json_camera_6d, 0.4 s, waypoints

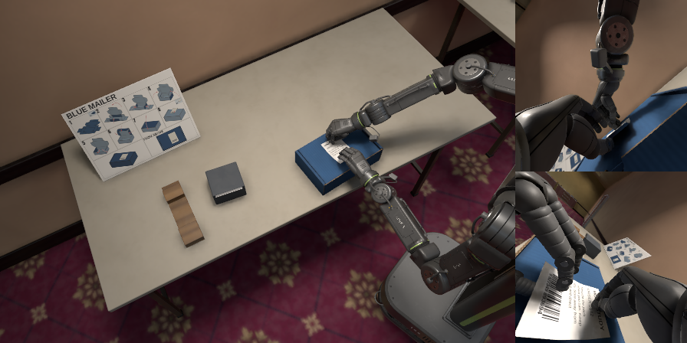R 274 -108 1488, -20 49 85, -98 -7 -19, 0, tips 11 48 99, 17 36 103, 3 40 103, -10 43 102, -23 44 92. L 319 -55 1435, -34 -23 91, 40 84 36, 17, tips 13 -24 104, 17 -54 105, 3 -54 105, -10 -55 102, -23 -57 91. Base. Camera 2112, -9 -49 -87
{"right": {"position": [0.274, -0.108, 1.488], "rotation": [0.034, 0.866, -0.498, -0.979, -0.071, -0.190], "gripper": 0.000, "thumb": [0.011, 0.048, 0.099], "index": [0.017, 0.036, 0.103], "middle": [0.003, 0.040, 0.103], "ring": [-0.010, 0.043, 0.102], "little": [-0.023, 0.044, 0.092]}, "left": {"position": [0.319, -0.055, 1.435], "rotation": [0.852, -0.487, 0.194, 0.399, 0.842, 0.364], "gripper": 0.017, "thumb": [0.013, -0.024, 0.104], "index": [0.017, -0.054, 0.105], "middle": [0.003, -0.054, 0.105], "ring": [-0.010, -0.055, 0.102], "little": [-0.023, -0.057, 0.091]}, "base": [0.000, 0.000, 0.000]}

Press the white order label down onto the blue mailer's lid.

{"right": {"position": [0.276, -0.105, 1.494], "rotation": [0.032, 0.865, -0.501, -0.981, -0.069, -0.183], "gripper": 0.000, "thumb": [0.011, 0.038, 0.105], "index": [0.019, 0.041, 0.103], "middle": [0.003, 0.041, 0.105], "ring": [-0.010, 0.043, 0.102], "little": [-0.023, 0.045, 0.092]}, "left": {"position": [0.323, -0.029, 1.406], "rotation": [0.852, -0.486, 0.193, 0.398, 0.843, 0.362], "gripper": 0.017, "thumb": [0.013, -0.024, 0.104], "index": [0.017, -0.054, 0.105], "middle": [0.003, -0.054, 0.105], "ring": [-0.010, -0.055, 0.102], "little": [-0.023, -0.057, 0.091]}, "base": [0.000, 0.000, 0.000]}
